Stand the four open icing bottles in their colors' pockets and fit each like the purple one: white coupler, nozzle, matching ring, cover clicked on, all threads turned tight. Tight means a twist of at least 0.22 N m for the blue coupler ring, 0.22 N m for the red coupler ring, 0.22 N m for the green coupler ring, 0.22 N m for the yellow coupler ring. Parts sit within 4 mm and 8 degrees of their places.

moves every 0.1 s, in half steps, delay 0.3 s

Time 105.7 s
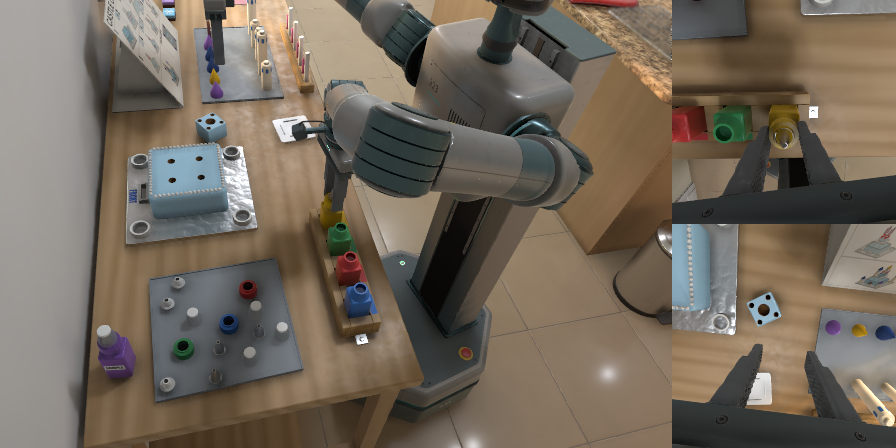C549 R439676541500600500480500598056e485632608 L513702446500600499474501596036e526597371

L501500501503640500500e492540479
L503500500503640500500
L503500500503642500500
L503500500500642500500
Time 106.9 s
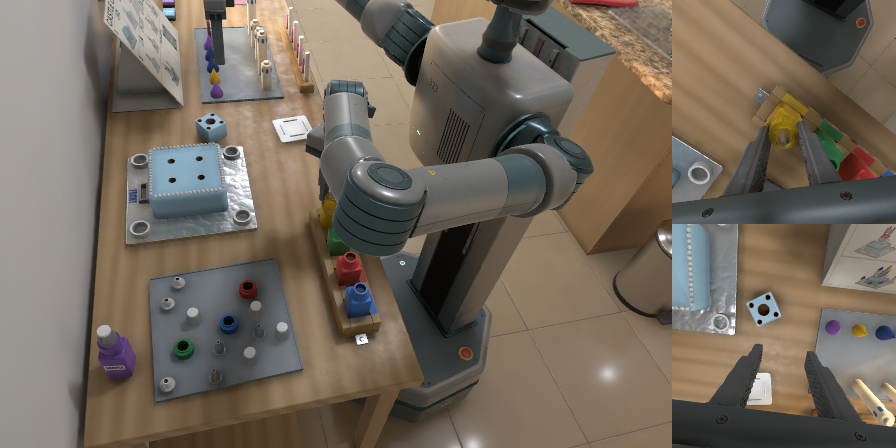C549 R439676541500600500480500598056e485632608 L513702446500600500574500433036e522617364

L503500500501642499500
L503500500503642500500e497530494
L503500500503640500500
L504500501503640500500
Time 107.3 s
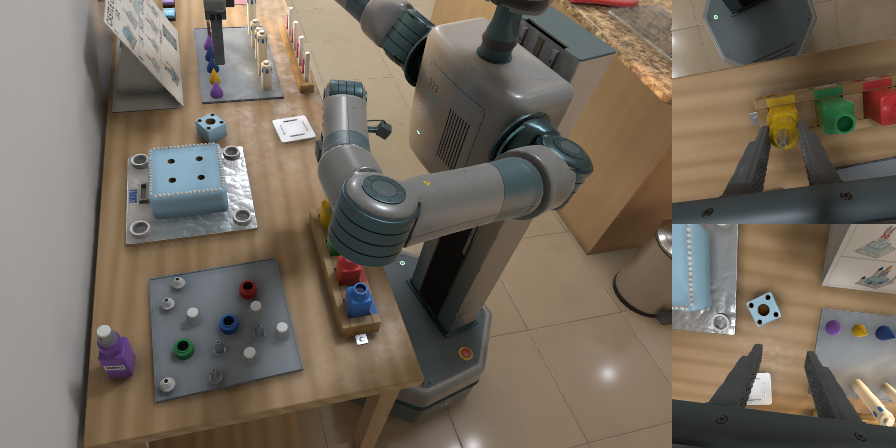C549 R439676541500600500480500598056e485632608 L513702446500600499511499401036e521621363

L504500501501640501500
L504500501500642500500e494526500
L504500501501618499500
L503500500501574499500
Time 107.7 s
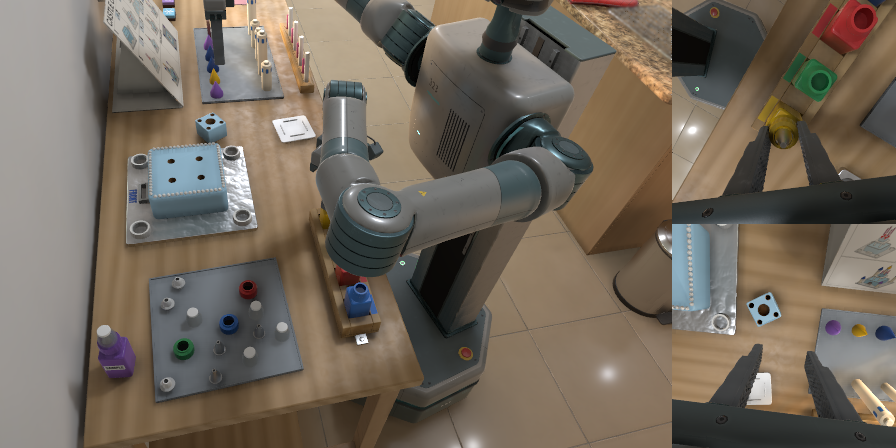C549 R439676541500600500480500598056e485632608 L513702446500600500435500424036e520625363

hold
hold
hold
hold
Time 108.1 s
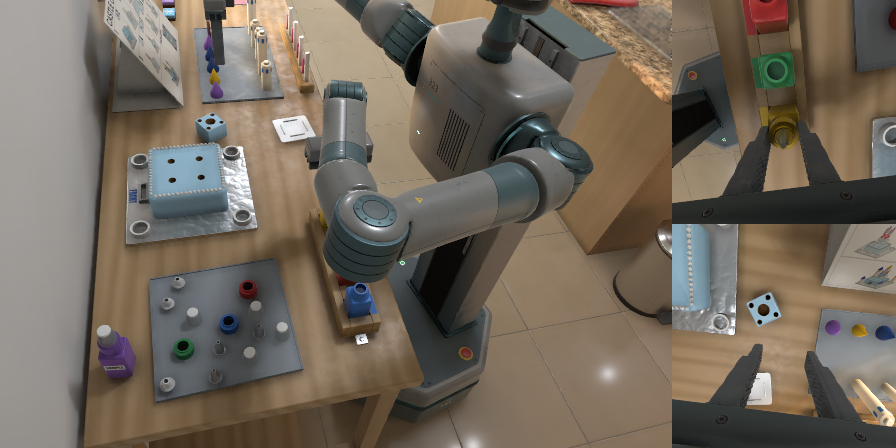C549 R439676541500600500480500598056e485632608 L513703446500600500403500476036e520629362

L503500500500500500511
hold
L503498500500492500500
L503498500500456500500
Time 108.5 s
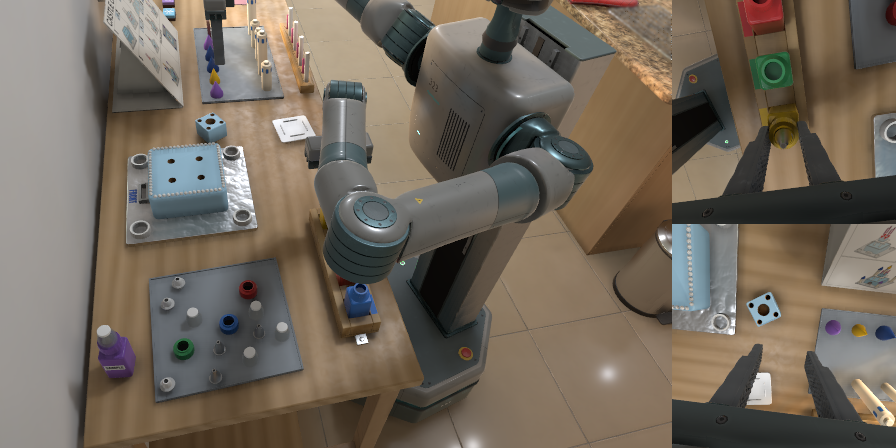C549 R439676541500600500480500598056e485632608 L513703446500600500403500477040e520629362

L504498498501414501500
L504498498501384501500e506478500
L503498500500370500500
L503498500500368500500
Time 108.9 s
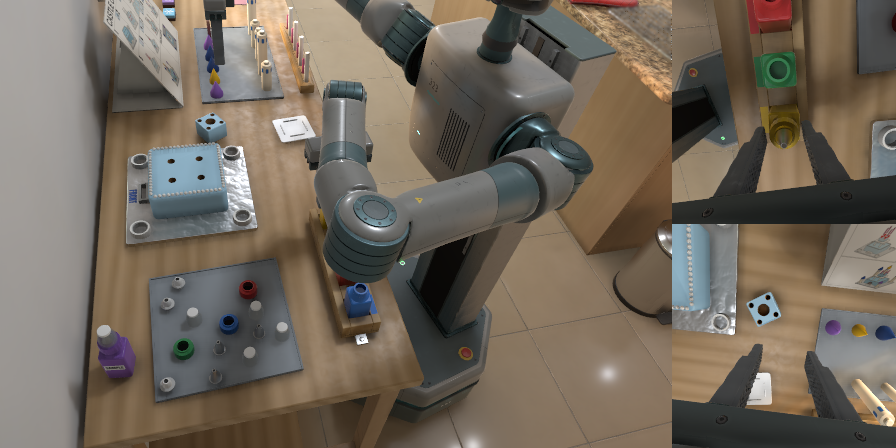C549 R439676541500600500480500598056e485632608 L513703446500600499406500465047e520629363

L503498500500366500500
L503498500500366500500
L501498499500366500500e504474504
L501498499500366500500
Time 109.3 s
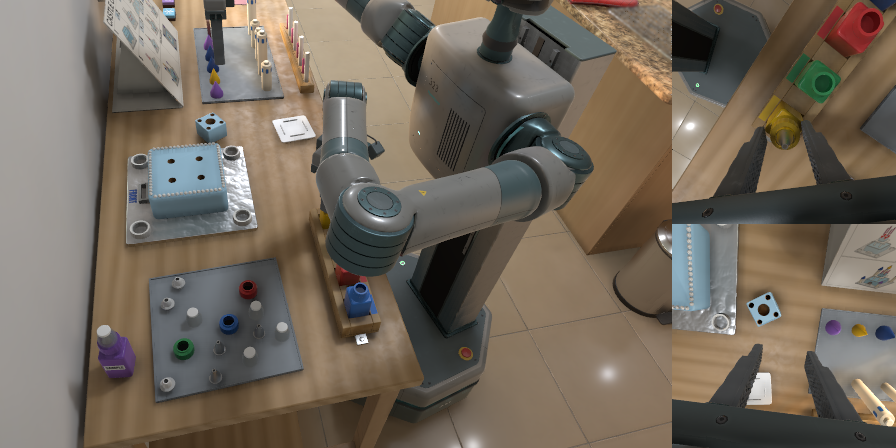C549 R439676541500600500480500598056e485632608 L513703446501600500455500411047e520625363

L503498500500366500500
L503498500500366500500
L503498500499366501500
L503500497499366501500e505472507
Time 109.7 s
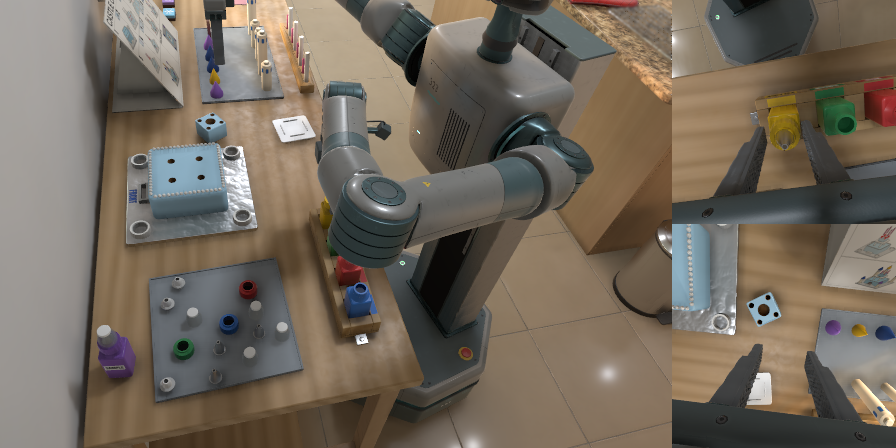C549 R439676541500600500480500598056e485632608 L513703446501600500532500405047e521621363

L503498500500366500500
L503498500500366500500
L503498500500366500500e506470508
L501498499500366500500
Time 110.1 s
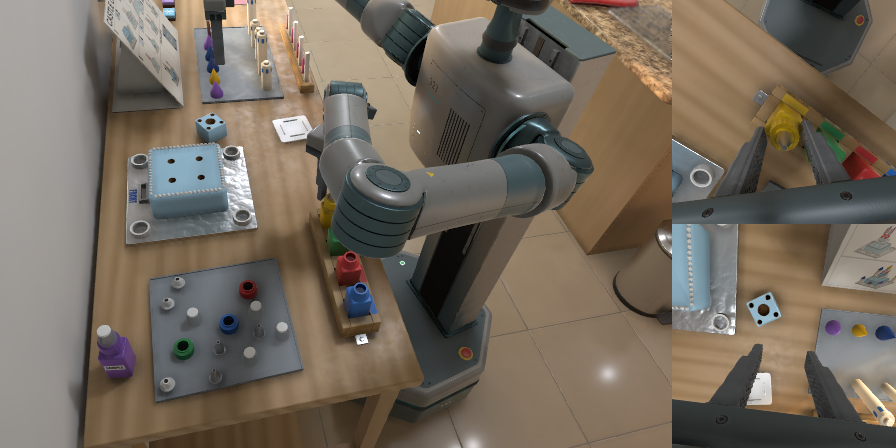C549 R439676541500600500480500598056e485632608 L513703446500600500589500455047e522617364

L504498498500366500500
L503498500500366500500e506468511
L503500500500366500500
L501500499500366500500
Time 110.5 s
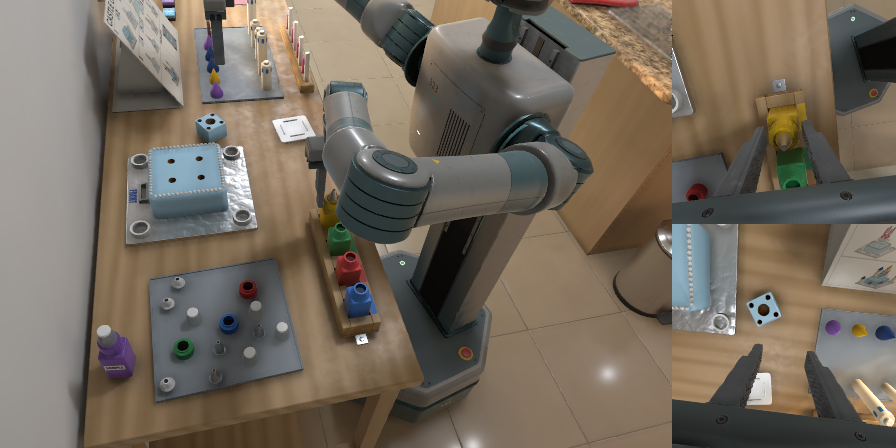C549 R439676541500600500480500598056e485632608 L513703446500600500591500541047e523610366

L503498500500366500500
L504498498500366500500e508464515
L503498500500374500500
L504498498500410500500
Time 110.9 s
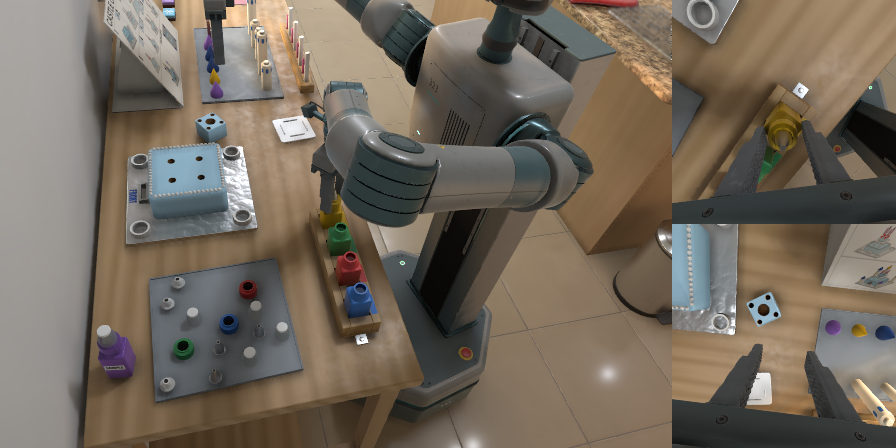C549 R439676541500600500480500598056e485632608 L513703446500600500545500589047e524606367

L501498499500452500500
hold
L501498499500496500460
L503498500501500501460
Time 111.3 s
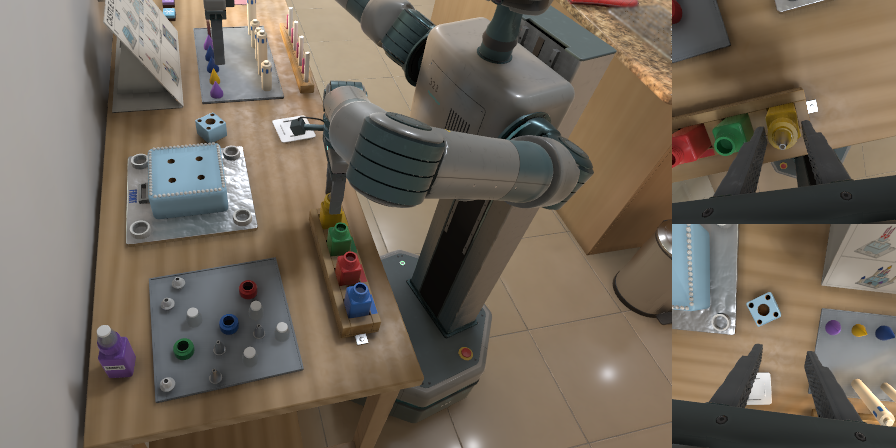C549 R439676541500600500480500598056e485632608 L513703446500600500481500598047e525600370

L503498500501500501464
hold
L503498500500508500500
L503498500500546500500
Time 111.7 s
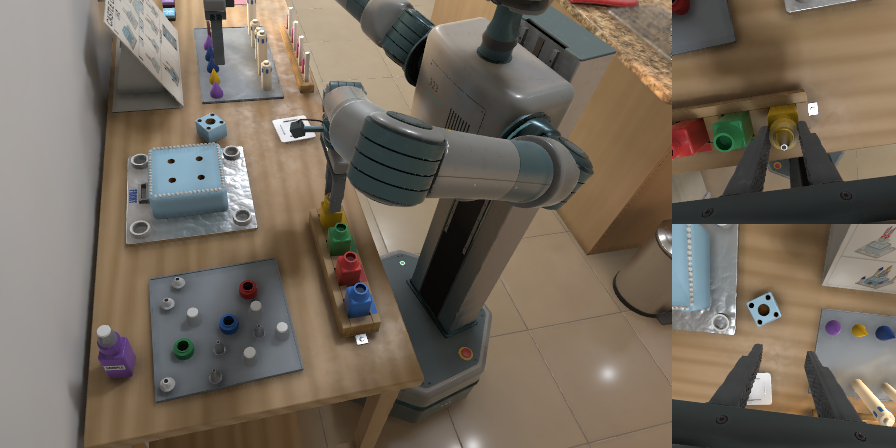C549 R439676541500600500480500598056e485632608 L513703446500600500477500597036e525600370

L503498500500588500500
L503498500500622500500e491534486
L503500500500634500500
L503500500501638501500
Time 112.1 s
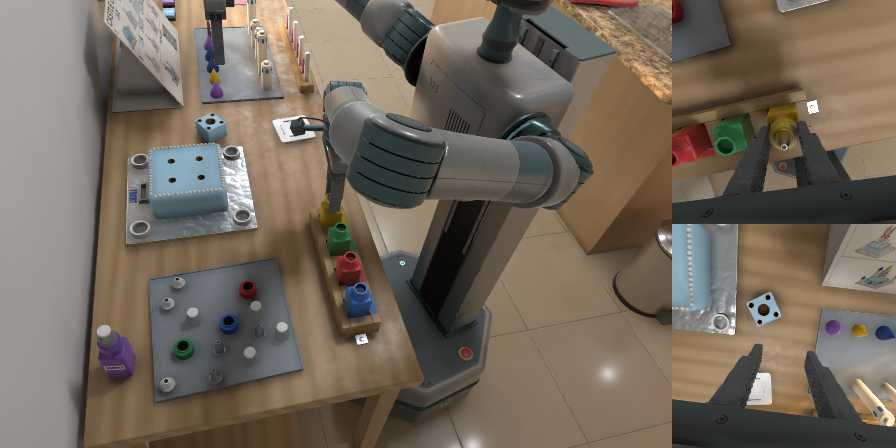C549 R439676541500600500480500598056e485632608 L513703446500600500498500600036e525602369

L503500500501638501500e494536483
L503498500500638500500
L501498501500638500500
L503498503500640500500
